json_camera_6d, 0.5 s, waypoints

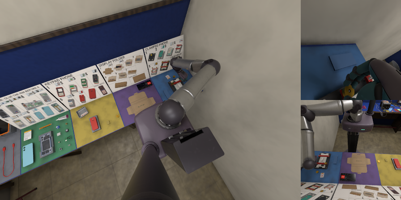R 321 -213 1028, 4 37 93, 89 41 -20, 15, tips 12 32 123, 25 60 125, 7 64 125, -11 43 56, -22 42 51. Base. Camera 939, 0 -36 -93
{"arm": {"position": [0.321, -0.213, 1.028], "rotation": [0.450, -0.836, 0.314, 0.892, 0.406, -0.199], "gripper": 0.015, "thumb": [0.012, 0.032, 0.123], "index": [0.025, 0.060, 0.125], "middle": [0.007, 0.064, 0.125], "ring": [-0.011, 0.043, 0.056], "little": [-0.022, 0.042, 0.051]}, "base": [0.000, 0.000, 0.000]}

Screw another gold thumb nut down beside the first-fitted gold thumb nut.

{"arm": {"position": [0.320, -0.213, 1.028], "rotation": [0.676, -0.689, 0.263, 0.737, 0.617, -0.276], "gripper": 0.000, "thumb": [0.025, 0.058, 0.112], "index": [0.021, 0.048, 0.120], "middle": [0.005, 0.048, 0.117], "ring": [-0.011, 0.043, 0.056], "little": [-0.022, 0.042, 0.050]}, "base": [0.000, 0.000, 0.000]}
